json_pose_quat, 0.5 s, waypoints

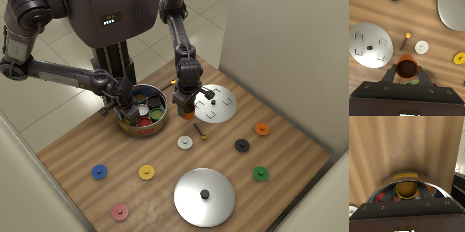R 192 -60 896, -1 0 -100, -97 -26 1, 55. L 303 138 992, 0 0 -100, 40 -92 0, 55. Base. Camera 907 -237 2016, -48 26 -84, 47 88 0
{"right": {"position": [0.192, -0.060, 0.896], "rotation": [0.000, 0.793, -0.609, -0.004], "gripper": 0.055}, "left": {"position": [0.303, 0.138, 0.992], "rotation": [0.002, 0.979, 0.203, -0.001], "gripper": 0.055}, "base": [0.000, 0.000, 0.000]}

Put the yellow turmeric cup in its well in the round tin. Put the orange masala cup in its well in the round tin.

{"right": {"position": [0.192, -0.059, 0.912], "rotation": [0.001, 0.794, -0.608, -0.004], "gripper": 0.070}, "left": {"gripper": 0.045}}
